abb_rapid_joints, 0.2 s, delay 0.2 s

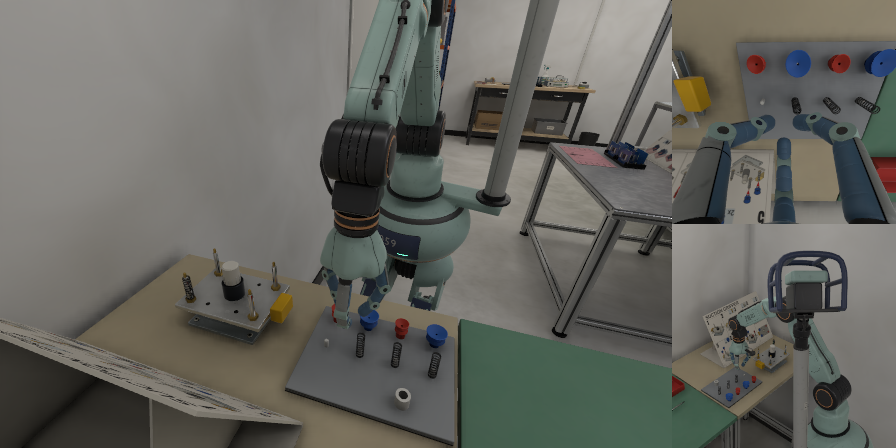R joints -12 28 94 -3 50 -61, 504 106 109, 0 -1 -100, 26 96 -1, 25, tips 0 -20 146, 18 10 146, -17 10 146. Torso joints 278. Base. Camera 839 289 469, -74 -47 -48, -55 84 2
MoveAbsJ [-11.9,28.5,94.2,-2.5,49.9,-61.3], vmax, fine, tool0;
g_MoveTo 24.6;
Set_thumb [0.0,-20.2,146.0];
Set_index [17.8,10.0,146.2];
Set_middle [-17.5,10.1,146.3];
Set_torso [277.8];
Set_base [0.0,0.0,0.0];

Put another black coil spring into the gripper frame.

MoveAbsJ [-13.9,30.0,95.7,-2.5,46.7,-59.2], vmax, fine, tool0;
Set_thumb [0.0,-20.3,146.0];
Set_index [18.8,10.7,145.6];
Set_middle [-17.4,10.0,146.3];
Set_base [-0.1,0.2,0.0];
